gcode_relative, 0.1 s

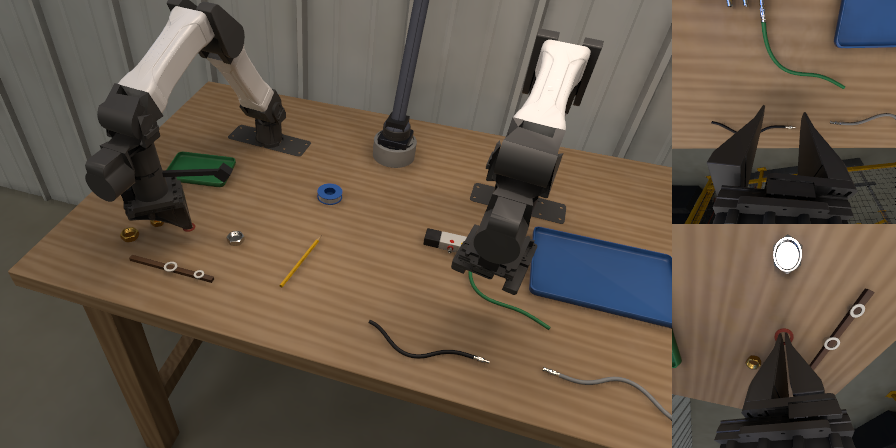R 438 -278 847, -4 4 -100, 79 61 0, 4. L 389 278 910, -2 -1 -100, 15 99 -1, 48. Camera 1046 244 1541, -69 -26 -67, -37 93 3

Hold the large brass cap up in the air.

T1 G91 G1 X-7.6 Y21.2 Z4.1 A-0.3 B-0.2 C-0.3 S6.3
T2 G91 G1 X-2.6 Y-6.7 Z-0.6 A-0.3 B-0.4 C-3.5 S40.1
